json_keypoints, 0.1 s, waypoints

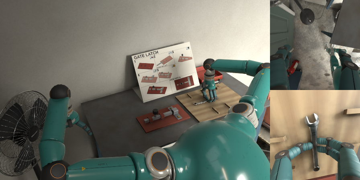R 450 -421 15, -13 4 -99, -98 18 14, 9, tips 0 -14 130, 12 12 131, -12 11 131. L 399 423 207, 0 0 -100, 0 -100 0, 126, tips 0 75 145, 12 -74 147, -12 -74 147. Base. Camera -406 544 942, 73 -40 -55, -51 -86 -7
{"right": {"points": [465.6, -425.6, 133.5, 464.1, -423.1, 12.6, 436.1, -418.1, 16.5], "thumb": [0.0, -14.4, 129.9], "index": [11.5, 11.5, 131.4], "middle": [-11.5, 11.2, 131.2]}, "left": {"points": [399.4, 422.5, 326.5, 399.4, 349.5, 206.5, 399.3, 495.6, 206.6], "thumb": [0.0, 75.1, 145.4], "index": [11.5, -74.0, 146.6], "middle": [-11.5, -74.0, 146.6]}, "base": [0.0, 0.0, 0.000]}

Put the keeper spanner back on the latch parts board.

{"right": {"points": [465.7, -425.5, 133.9, 471.2, -424.3, 12.1, 429.0, -416.7, 18.0], "thumb": [0.0, -22.9, 130.0], "index": [11.5, 21.5, 131.4], "middle": [-11.5, 21.2, 131.2]}, "left": {"points": [399.8, 422.3, 326.5, 399.7, 349.3, 206.5, 399.7, 495.4, 206.6]}, "base": [0.1, -0.3, 0.000]}
